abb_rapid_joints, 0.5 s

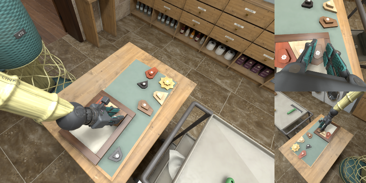R joints 136 19 8 106 -131 19 -109, 812 -179 77, 36 49 -79, 80 -60 0, 31. Torso joints 595. Camera 944 -375 676, -13 51 -85, 93 36 7
MoveAbsJ [136.3,18.6,7.9,105.8,-131.0,18.7,-108.6], vmax, fine, tool0;
g_MoveTo 30.7;
Set_torso [594.5];

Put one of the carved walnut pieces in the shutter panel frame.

MoveAbsJ [135.1,19.4,8.7,105.6,-130.8,17.8,-109.6], vmax, fine, tool0;
g_MoveTo 21.3;
